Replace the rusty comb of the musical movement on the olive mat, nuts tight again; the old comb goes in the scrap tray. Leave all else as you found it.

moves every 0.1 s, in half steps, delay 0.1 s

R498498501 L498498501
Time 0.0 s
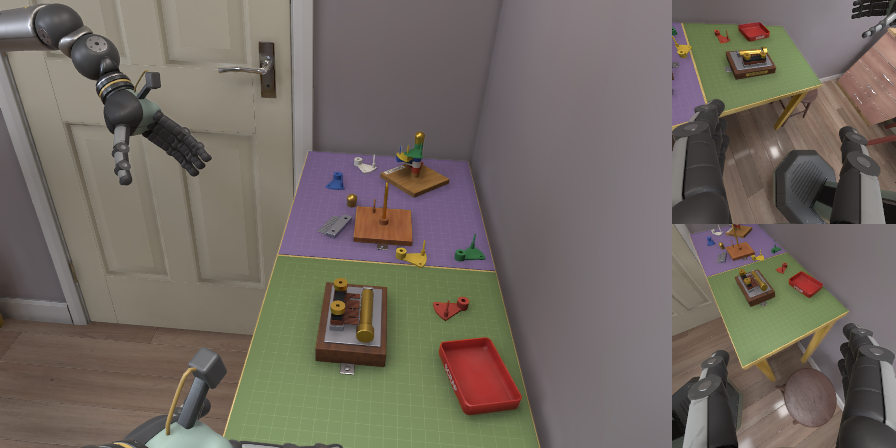C534 R481609321546563563584494446126t500425645i523574647m500574647r477574647e392593237 L428606446556560443443478421126t500576645i523426647m500426647r477426647e319572518

R498496501 L498496501
R498490499e500492500 L498490499e502492499
R498482499e500484500 L498482499e502482499
R498472499e500472500 L498474501e500474500
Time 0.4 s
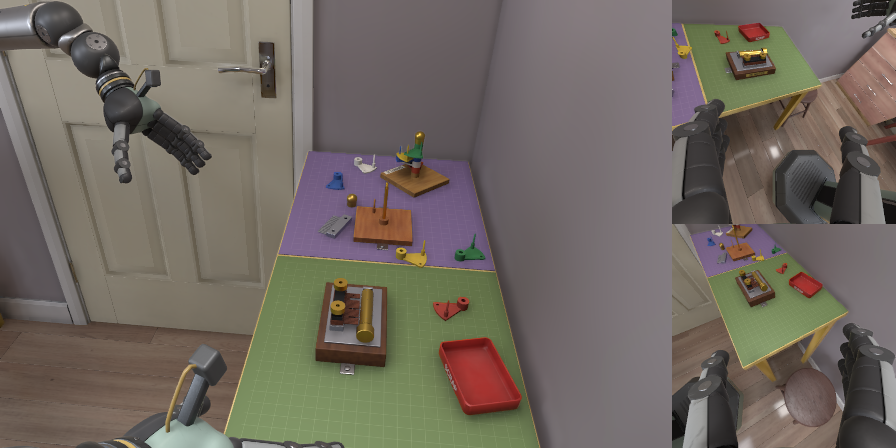C534 R481607321545563563584494446126t500425645i523574647m500574647r477574647e392592237 L428605446555560443443478421126t500576645i523426647m500426647r477426647e319572518

R498466501e500464500 L496468501e502472501
R498458501e500458500 L496458501e502466501
R498452501e500452500 L498450499e504460501
R496444499e501446498 L498446499e504458501
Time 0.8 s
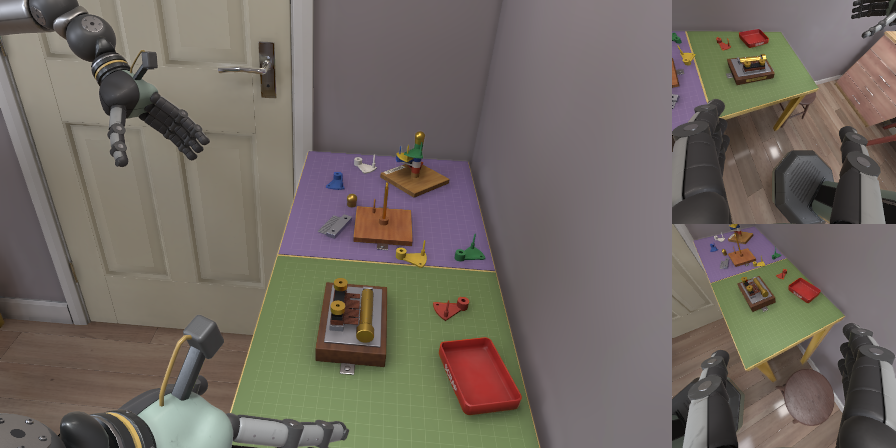C534 R481599321546563563584494446126t500425645i523574647m500574647r477574647e392585237 L428597446556560443443478421126t500576645i523426647m500426647r477426647e319565518

R496450499e499452498 L498452499e504460501
R498458501e500458500 L498460501e502464501
R500460500e500458500 L498458501e502464501
R498462499e500460500 L498462501e502464499
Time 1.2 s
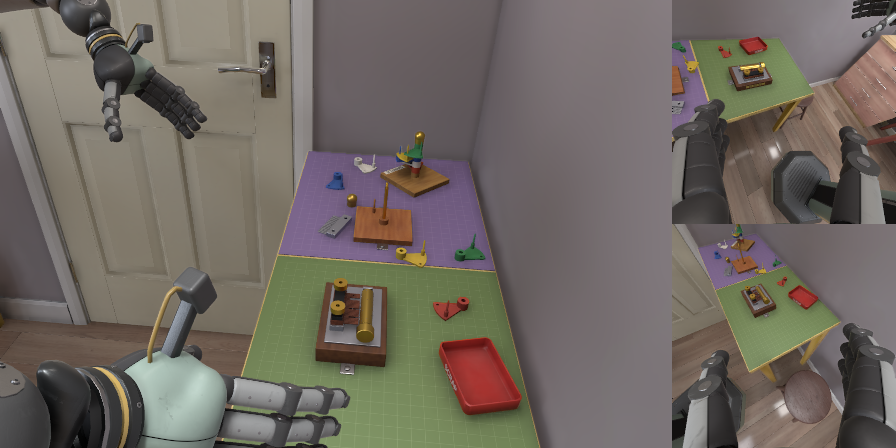C534 R481589321546563563584494446126t500425645i523574647m500574647r477574647e393575237 L428587446555561443443478421126t500576645i523426647m500426647r477426647e319556518

R496462499e500462500 L498464501e502462499
R496460501e500460500 L498462501e502462499
R498458501e500458500 L498458501e502462501
R498460499e500460500 L496460499e502464501
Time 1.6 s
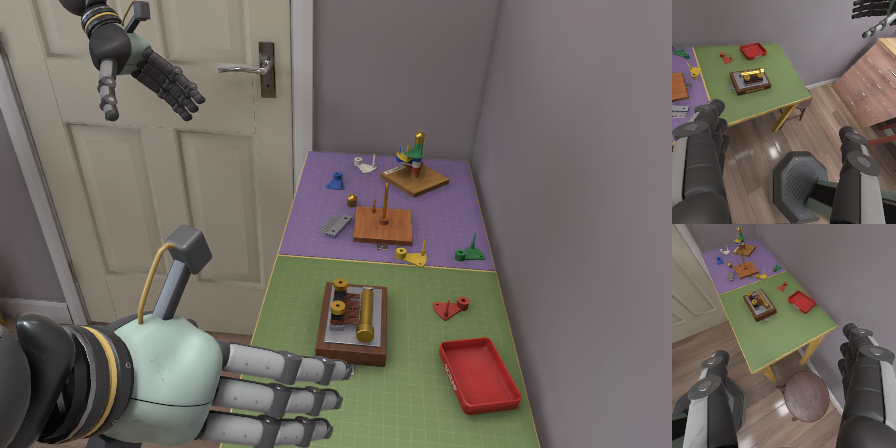C534 R481581321545563563584494446126t500425645i523574647m500574647r477574647e392566237 L428578446555561443443478421126t500576645i523426647m500426647r477426647e319548518

R498460499e500460500 L498460499e502462499
R498458501e500456500 L498458499e502462501
R498458501e500456500 L498460501e502462501
R498458499e500456500 L498458501e502460499
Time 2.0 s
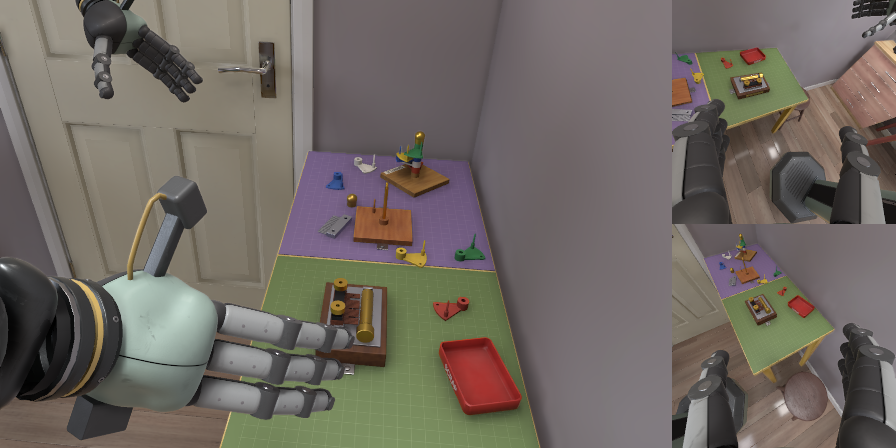C534 R481572321545563563584494446126t500425645i523574647m500574647r477574647e392558237 L428570446555561443443478421126t500576645i523426647m500426647r477426647e319539518

R498458499e500458500 L496458501e502462499
R498458501e500458500 L496458499e502462499
R496460501e500460500 L498460501e502462501
R496458499e500458500 L498460501e502460501
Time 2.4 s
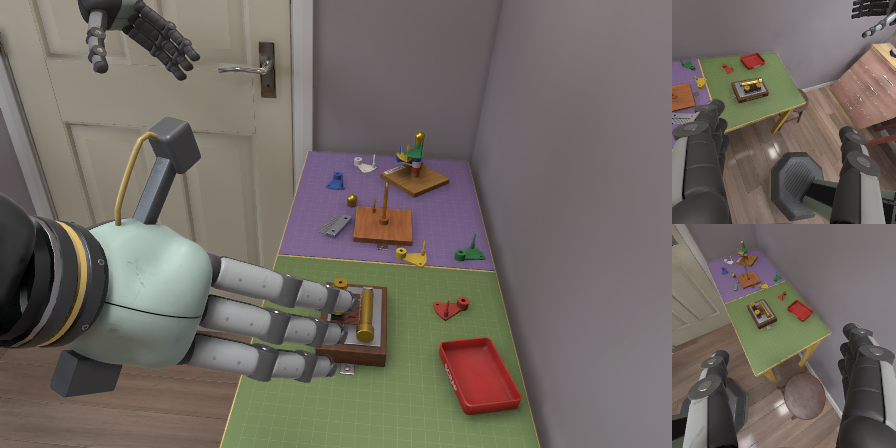C534 R481563321546563563584494446126t500425645i523574647m500574647r477574647e393549237 L428561446555561443443478421126t500576645i523426647m500426647r477426647e319530518

R498456499e500456500 L498456501e502460501
R498456501e500454500 L498456499e502460501
R498458501e500456500 L498458499e502460499
R498458499e500456500 L496456499e502460499
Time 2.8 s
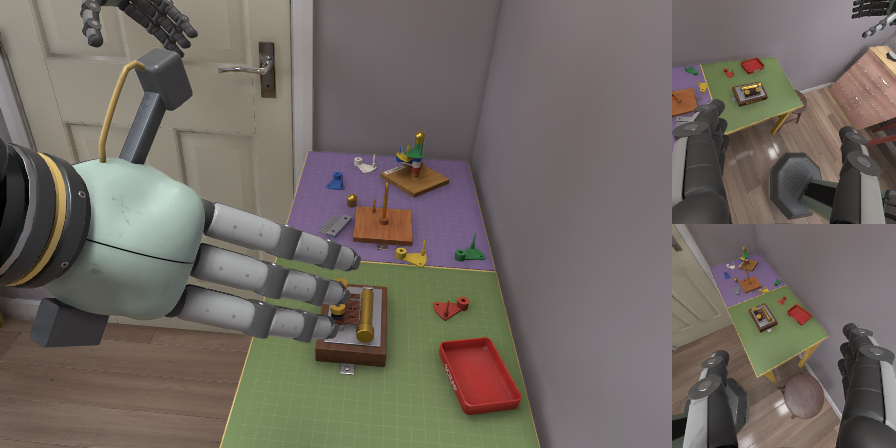C534 R481554321545563563584494446126t500425645i523574647m500574647r477574647e393540237 L428552446556560443443478421126t500576645i523426647m500426647r477426647e319521518

R496460499e500458500 L496460501e502462499
R496456499e500456500 L498456501e502462501
R498458501e500456500 L498460501e502460501
R498456501e500454500 L498456501e502458501
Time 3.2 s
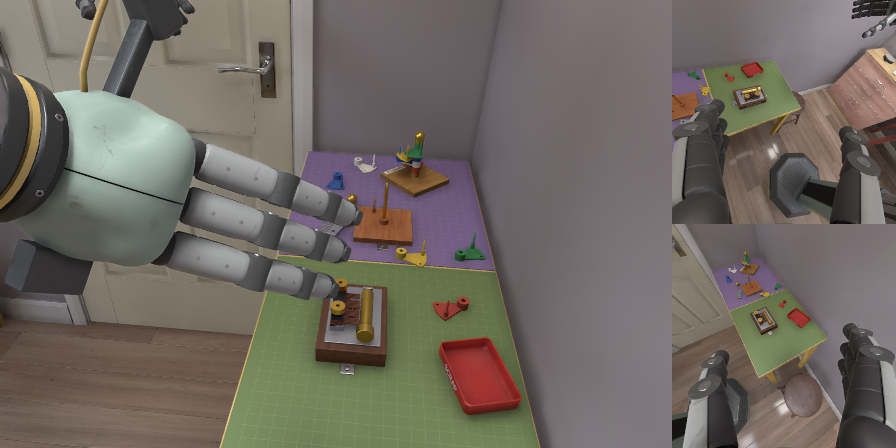C534 R481545321545563563584494446126t500425645i523574647m500574647r477574647e392531237 L428543446555560443443478421126t500576645i523426647m500426647r477426647e319512518

R496458499e500456500 L496458501e502458499
R496460499e498460501 L496462499e500458500
R498470499e498468501 L496470499e500462500
R498480501e500476500 L498478499e502474499
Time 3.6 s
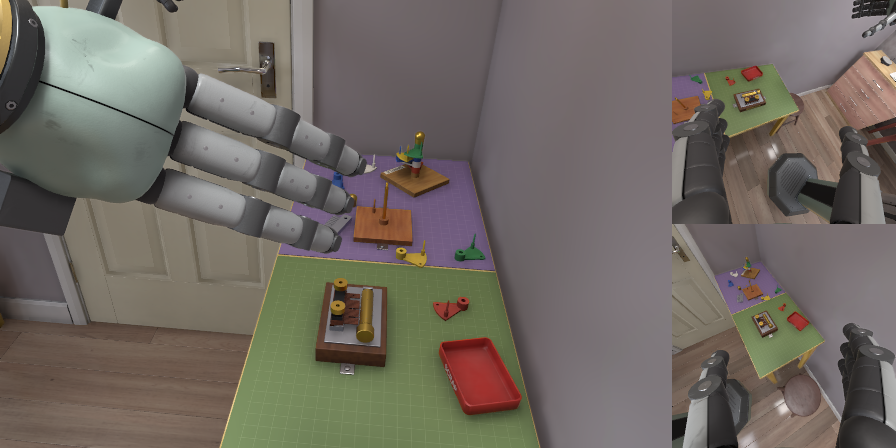C534 R481537321546563563584494446126t500425645i523574647m500574647r477574647e392522237 L428535446555561443443478421126t500576645i523426647m500426647r477426647e319503518

R498488501e500486500 L498488501e502488501
Re502492499 L498496501
hold
hold
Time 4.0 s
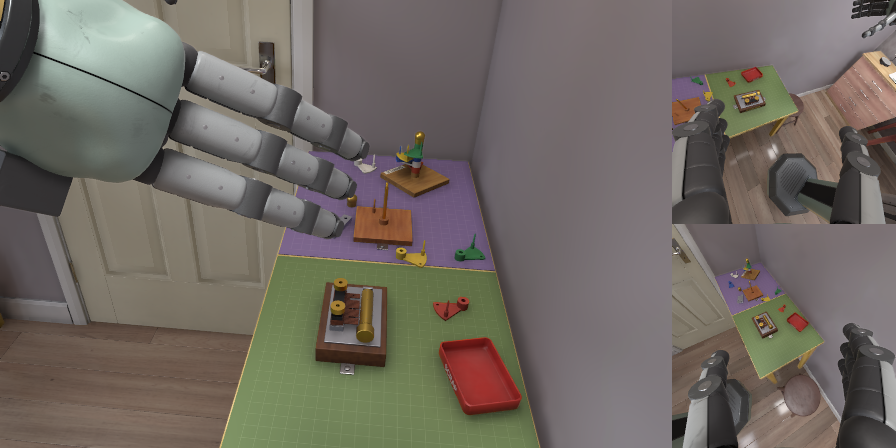C534 R481535321545563563584494446126t500425645i523574647m500574647r477574647e392519237 L428533446555561443443478421126t500576645i523426647m500426647r477426647e319499518

hold
hold
R496498499 Li500499500r500499500
Li500492496r500492496
Li500484492r500484492
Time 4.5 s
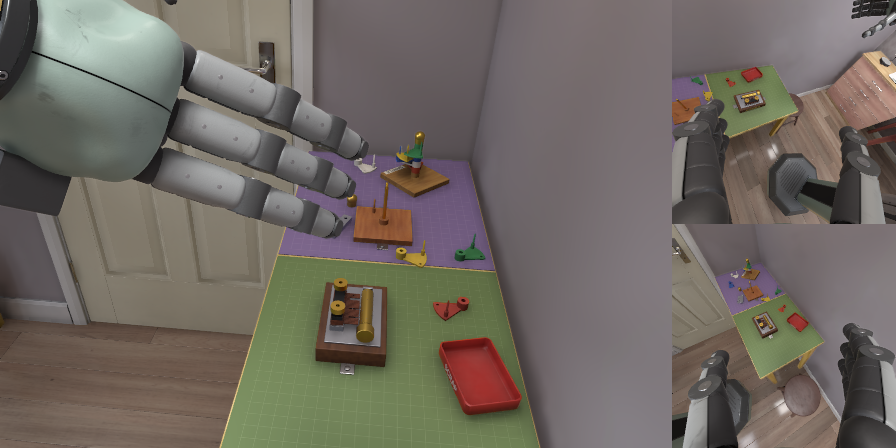C534 R481535321545563563584494446126t500425645i523574647m500574647r477574647e392520237 L428533446555561443443478421126t500576645i523425646m500426647r477425646e319499518

Li500481489r500481489
Li500485491r500485491
Li500487491r500487491
Li500490493r500490493
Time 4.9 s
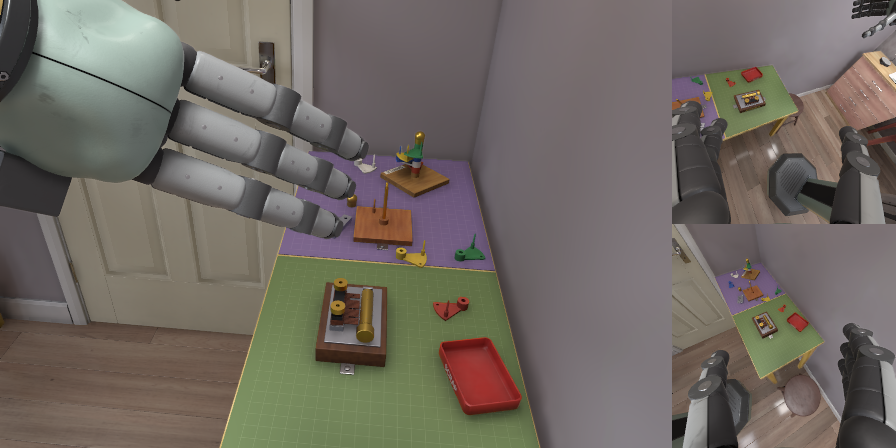C534 R481535321545563563584494446126t500425645i523574647m500574647r477574647e392520237 L428533446555561443443478421126t500576645i523406636m500426647r477406636e319499518

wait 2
Ri500502499r500502499 Li500498498r500498498
Ri500509496r500509496
Ri500514493r500514493
Ri500522487r500522487
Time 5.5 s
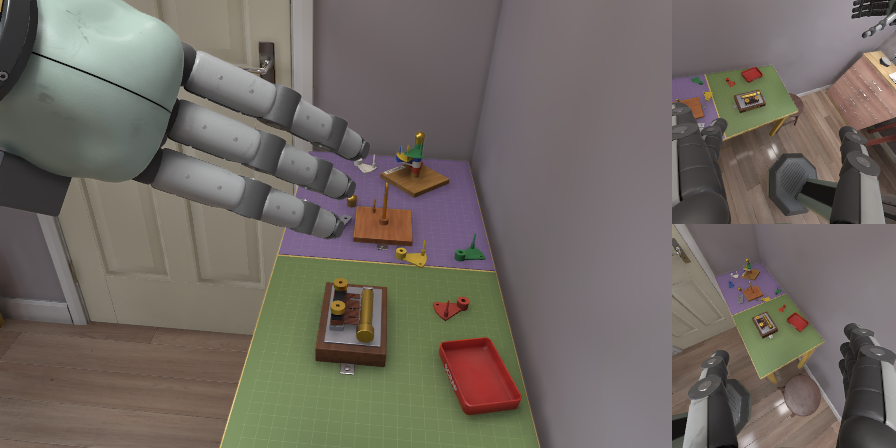C534 R481535321545563563584494446126t500425645i523576646m500574647r477576646e392520237 L428533446555561443443478421126t500576645i523399631m500426647r477399631e319499518

hold
Ri500513491r500513491
Ri500508494r500508493
Ri500506495r500506495
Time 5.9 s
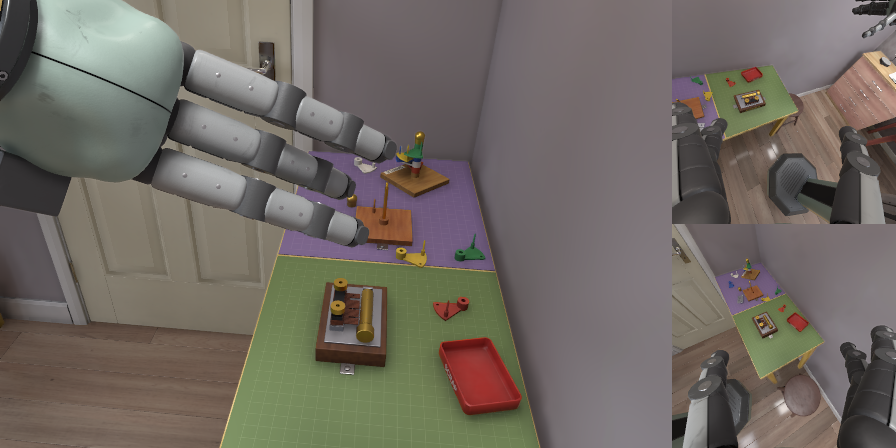C534 R481535321545563563584494446126t500424645i523597634m500574647r477597634e392520237 L428533446555561443443478421126t500576645i523399631m500426647r477399631e319499518

Ri500503497
R496500501t500503500m500497500r500502499 L498502501500498500500t500497500i500498498m500503500r500498498
R494504502t500507500m500494500 L501510502499496502500t500494500m500507500
R492514500500502500500t500509500m500491500 L504522507496490507500t500491500m500510500
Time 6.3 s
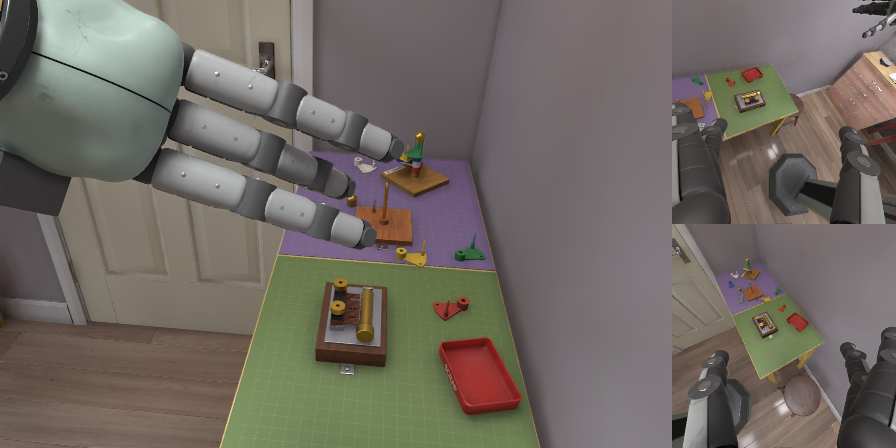C534 R481535321546563563584494446126t500425645i523602629m500573647r477603628e392520237 L428533446556561443443478421126t500575645i523399631m500427647r477399631e319499518

R488524501500504500500t500511500m500490500 L510538512493480512500t500489500m500510500
R484536502501506502500t500510500m500489500 L514554515490472515500t500490500m500510500
R482546503502506501500t500508500m500489500 L516568514487466520500t500492500m500504500
R478556504501506502500t500506499m500489499 L518578514485460521500t500494500m500504500
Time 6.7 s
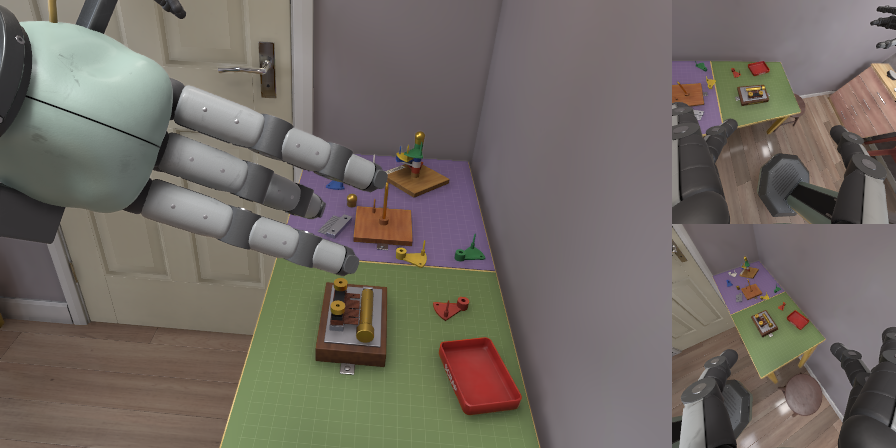C534 R479541321547563562582494444106t500437646i523602629m500561647r477603629e391526238 L431541448558563448457469415106t500563646i523400632m500439647r477400632e320501518

R475562507501508502500t500506499m500489499 L520584511485454521500t500495500m500504500
R474564509500510500500t500506500m500489500 L520586505487450520500t500499501i500498498m500512501r500498498
R474566509500510500500t500507500m500489500e461552515 L517586495486448518500t500504499m500500499
R474564511498510499500t500508500m500489500 L515586487483444515500t500501499i500497497m500500499r500497497
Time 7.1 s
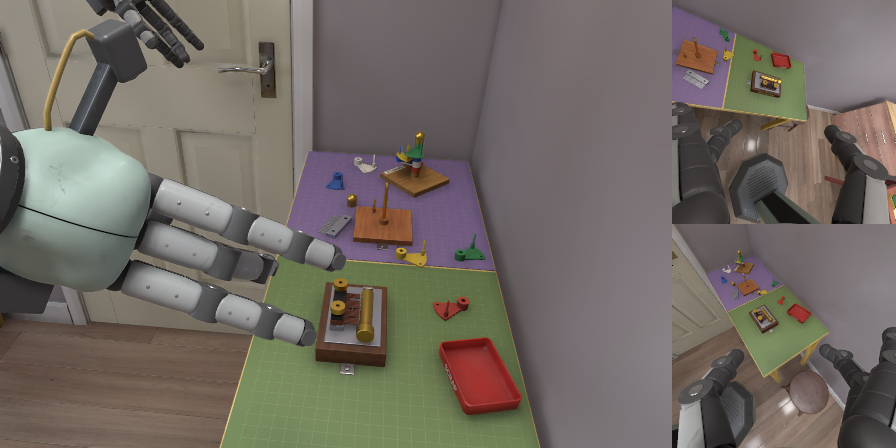C534 R474554323550563560579495439086t500444645i523602629m500547646r477603629e384540241 L435560451563567461492455411095t500558646i523400632m500445647r477400632e326508519

R473566514498510499500t500509500m500488500 L511588480483438513500t500498499i500497497m500499500r500497497
R473564516498510499500t500509499m500488500 L508586477480436512500t500487501i500499499m500520500r500499499
R472566518497510497500t500509500m500488500 L507582471475432509500t500497500i500497498m500499500r500497498
R472562520497510497500t500509500m500494500 L505576472472430506500m500496500
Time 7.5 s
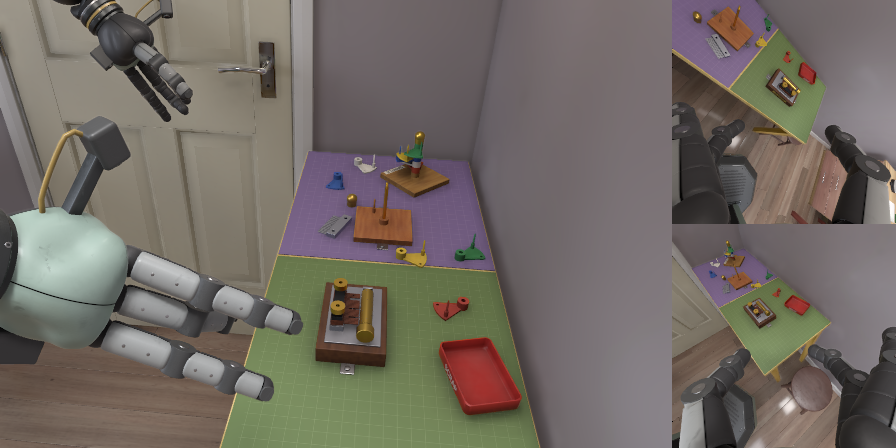C534 R469568325555563555574494433064t500452645i523602629m500534647r477603629e375550245 L438579448569570481535445424089t500557645i523401632m500450647r477401632e337523517

R473564522495510497500t500509500m500495500 L500570471468426503500t500503499i500496496r500496496
R473562524495510497500t500510500m500496500 L496562476463426500500i500498498r500498498
R472562526495510497500t500511500 L493554483460430499500
R473558528495512497500t500512500 L489544491458432497500
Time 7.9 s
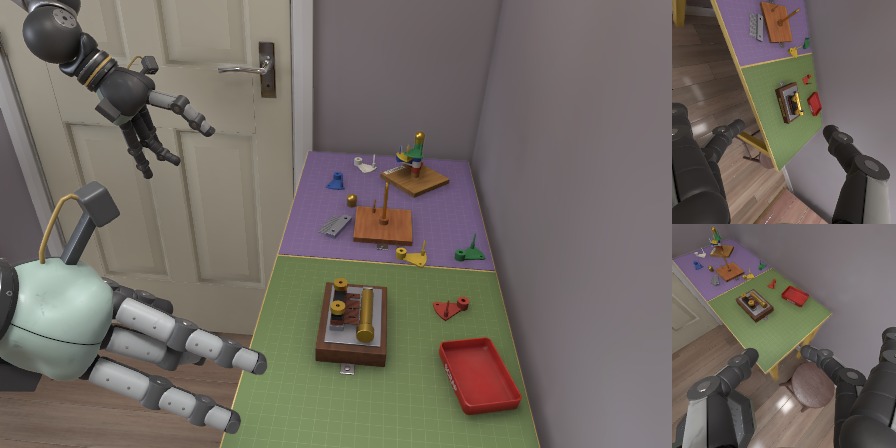C534 R464583330560563549569490428047t500462645i523602629m500526647r477603629e365561252 L439595442571570502567433468092t500556645i523398630m500446647r477398630e344542510

R471560531493512498500t500506499i500499501m500489498r500499501 L487538499453432496500
R472560533494514502500t500501500i500501500m500499500r500499500 L487530506451434495500
R474558532495514504500t500502500m500502500 L489522511449436495500
R472558535495516505500t500503500m500505501r500501499 L489518513447438496500
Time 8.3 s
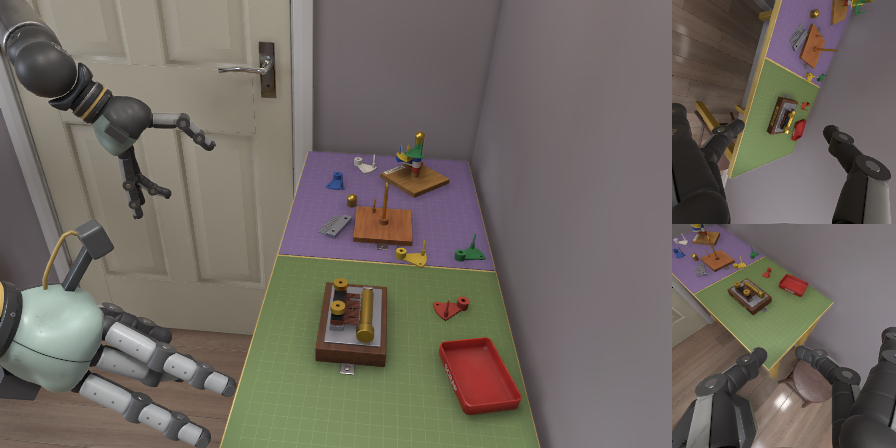C534 R459595337564565541562487423031t500471645i523602629m500520646r477602630e352571265 L436604441568572513567431527092t500556645i523398629m500446647r477398629e344550506

R472552535498516507500i500499501r500504496 L487514514449442495500
R472548533499518511500r500504496 L486510516451444497500e420572437
R474546532498518517500r500504496 L488506518454446498500e405590404
R477542531501520518500 L487506522456446498500e402596370
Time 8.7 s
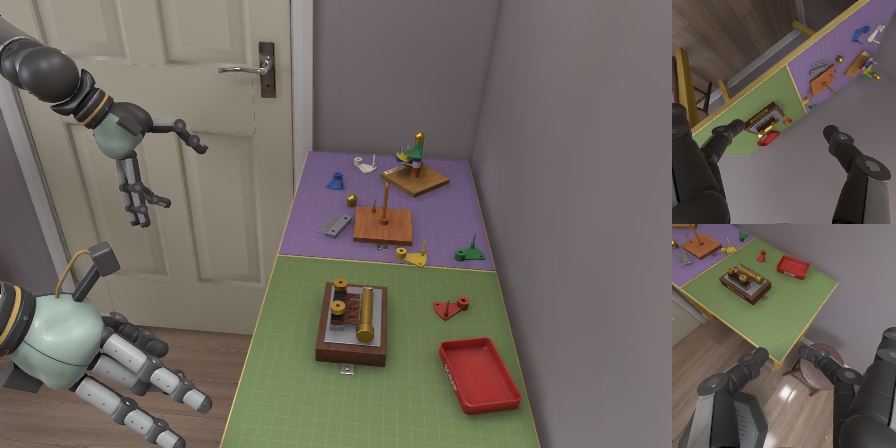C534 R453607344565570532553489416033t500473645i523603629m500524647r477600632e339579282 L434608444564576515542450576092t500556645i523398629m500446647r477398629e331563496

R482534526501520518500 L490502525458448497500e419584350
R483530519501518520500e507512527 L491500527460448499500
R486524518503516518500e520510511 L492498529463448500500
R490520515502514516500e523508502 L490500525466454499500
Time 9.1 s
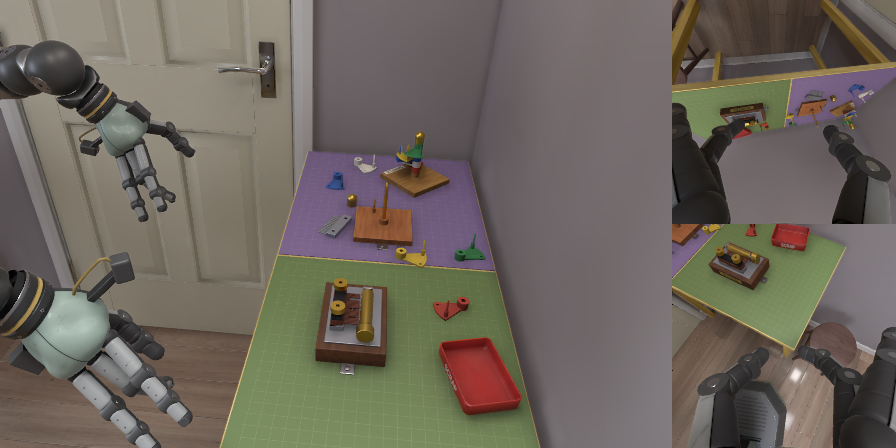C534 R449616350557578524542496410033t500473645i523603629m500524647r477600632e337582293 L430610449558580514506478597092t500556645i523398629m500446647r477398629e313582463

R491512511501510512500e522506498 L491500521473462499500
R493506506500508508500e517504493 L494498516482474501500
R495504504e511502495 L496498509490486501500
Re505500496
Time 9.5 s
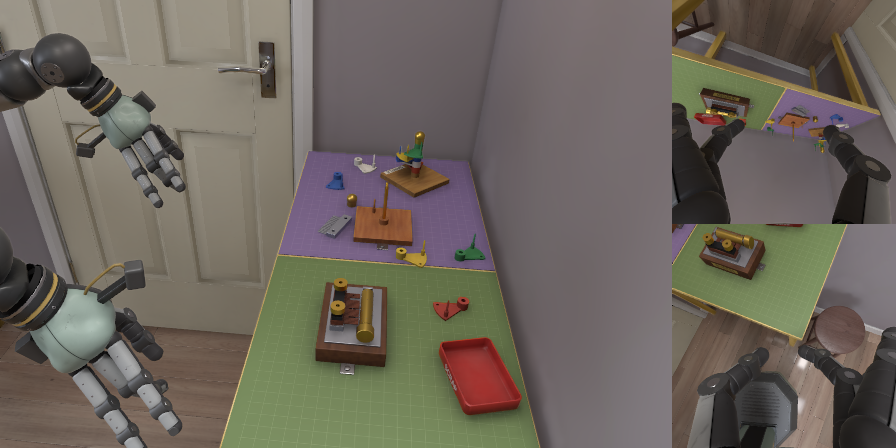C534 R447619353551583520535501406033t500473645i523603629m500524647r477600632e342584293 L428611454553584513477499597092t500556645i523398629m500446647r477398629e314588433

hold
hold
R498498501500500500500
hold
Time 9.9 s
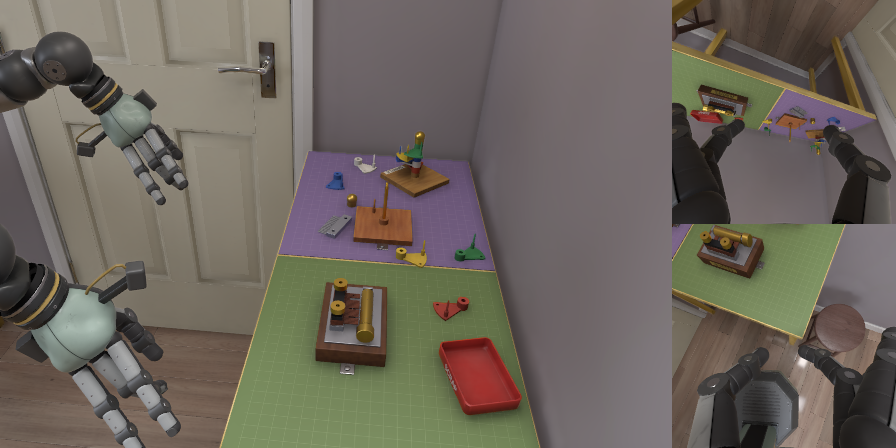C534 R447619353551584520534501406033t500473645i523603629m500524647r477600632e342584292 L428611454553584513475500597092t500556645i523398629m500446647r477398629e314588432

L498498499
L496496499
hold
hold
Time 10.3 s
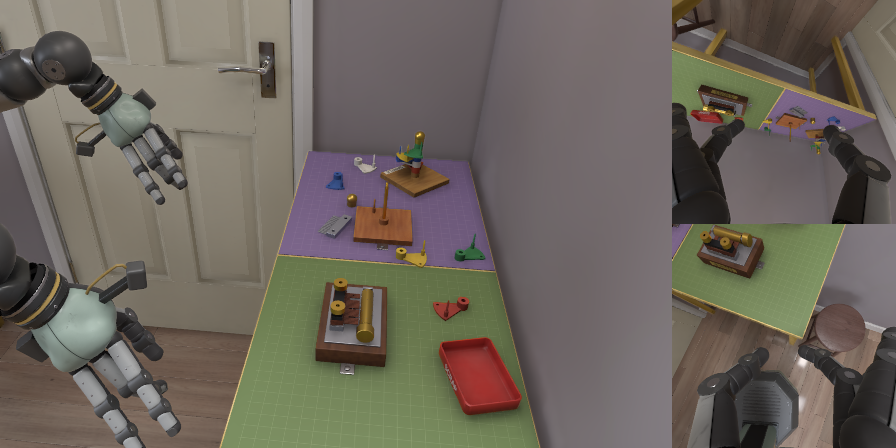C534 R447619353551584520534501406033t500473645i523603629m500524647r477600632e342584292 L428611454553584513476500597092t500556645i523398629m500446647r477398629e314588432

hold
B502502499
B507506495
B515513489
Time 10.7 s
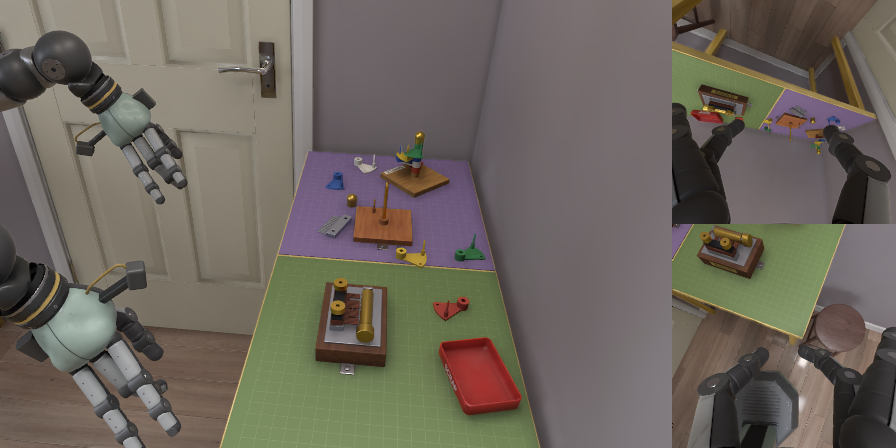C534 R447619353551584520534501406033t500473645i523603629m500524647r477600632e342584293 L428610454553584513476500597092t500556645i523398629m500446647r477398629e314588432

B524520483
B532526478
B538530474
B544535469
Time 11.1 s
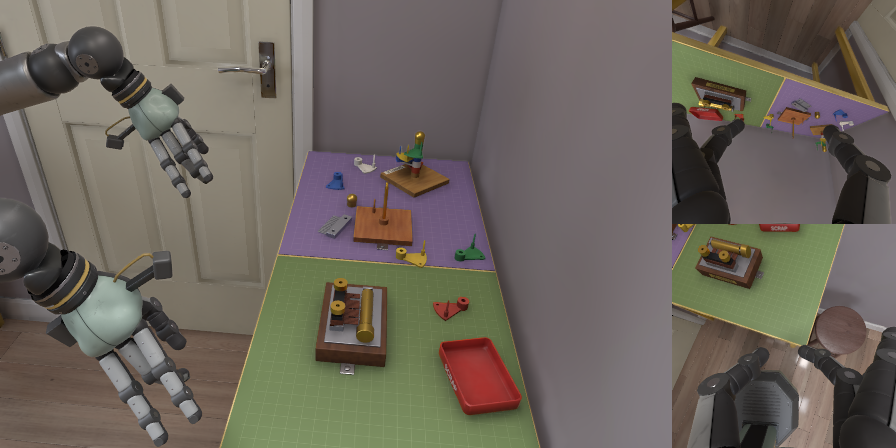C534 R454619358552583517529501404033t500473645i523603629m500524647r477600632e346584302 L441610460554584510481500598092t500556645i523398629m500446647r477398629e324588442

B548538466
B550540465
B553542463
B553542463
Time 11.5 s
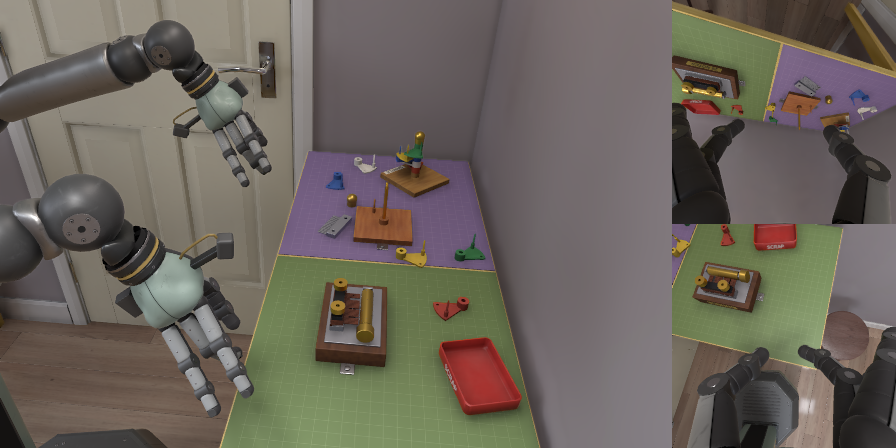C534 R469619367554584511519501402033t500473645i523603629m500524647r477600632e355584322 L466610470555584505491500600092t500556645i523398629m500446647r477398629e347588463

B552541464
B550540465
B546537467
B541533471
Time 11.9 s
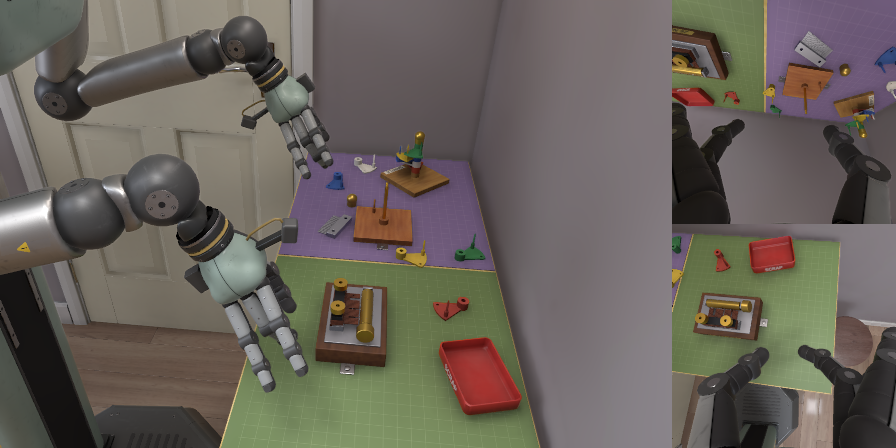C534 R486619375554584505508501400033t500473645i523603629m500524647r477600632e367584342 L494611478555584499502500600092t500556645i523398629m500446647r477398629e375588484

B535528476
B528523480
B520517485
B512511491
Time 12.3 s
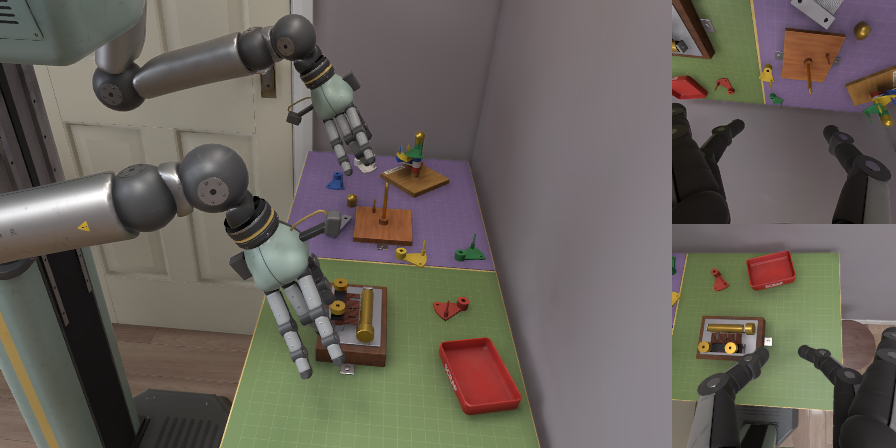C534 R497620379555584501501501400033t500473645i523603629m500524647r477600632e377584355 L513611481554584495509500600092t500556645i523398629m500446647r477398629e396588496

B505504496
hold
hold
hold
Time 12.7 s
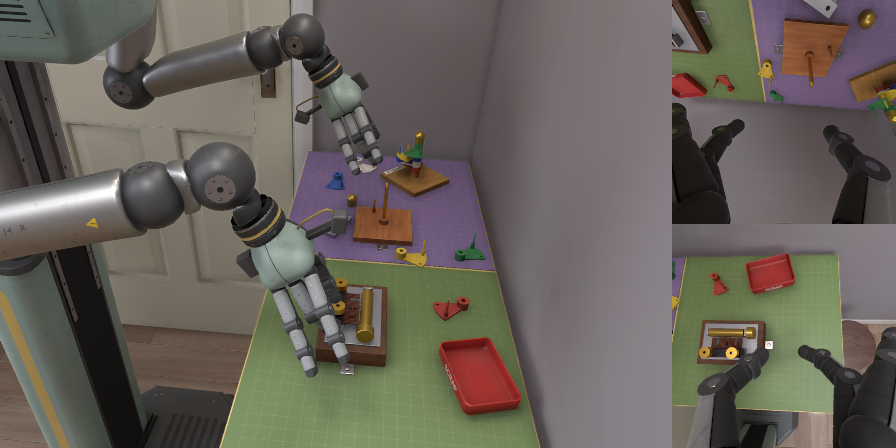C534 R498619379555584501500501400033t500473645i523603629m500524647r477600632e379584358 L515610481554584494510500599092t500556645i523398629m500446647r477398629e400588499

hold
hold
hold
hold
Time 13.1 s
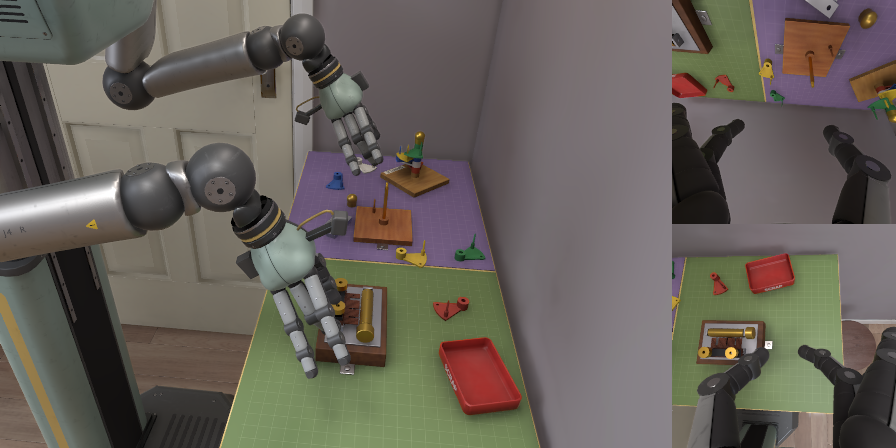C534 R499619379555584501500501400033t500473645i523603629m500524647r477600632e379584358 L515611480554584494510500599092t500556645i523398629m500446647r477398629e401588498

hold
R498502507505508505500
R500508516513520509500
R505518534521540517500
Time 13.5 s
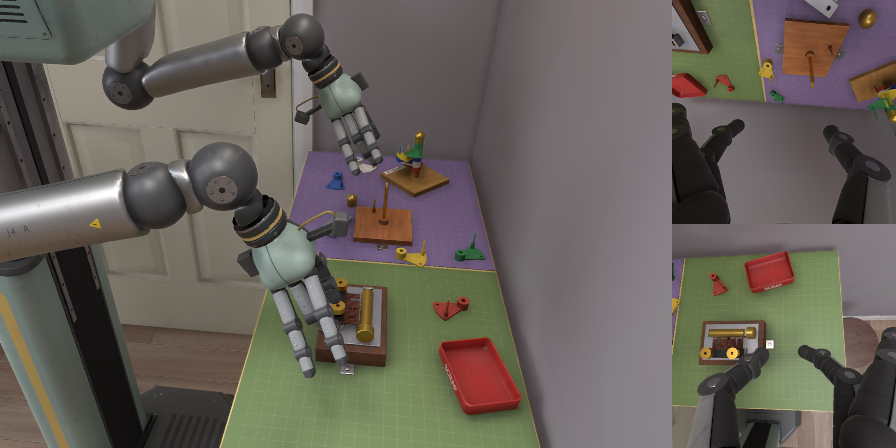C534 R498620380553585501496504400033t500473645i523603629m500524647r477600632e380584359 L515610480554584494510500599092t500556645i523398629m500446647r477398629e401588498

R506526546528558526500
R509532554532572533500
R509536562533582537500e603520519
R508536566529586536500e599514537
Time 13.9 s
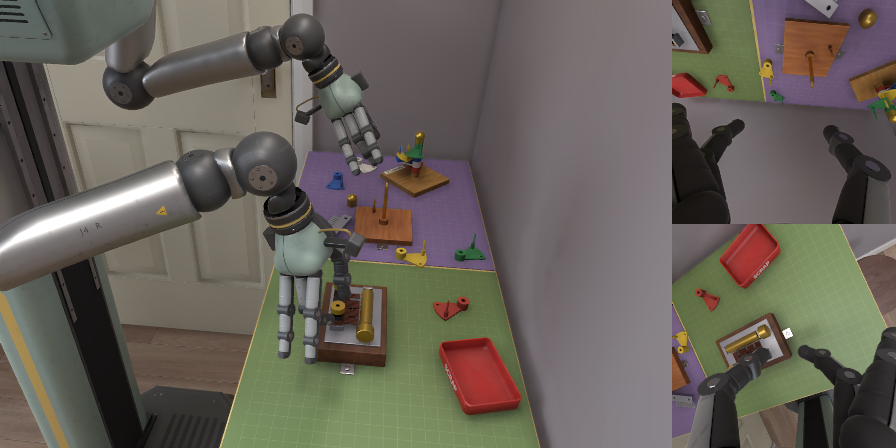C534 R500627390535594500449519416033t500473645i523603629m500524647r477600632e398588353 L515611480554584494510500599092t500556645i523398629m500446647r477398629e401588498

R506534567522588535500e598510546
R506532560515582533500e588504548
R506528552509572531500e572500551
R504520536504552522500e550498540
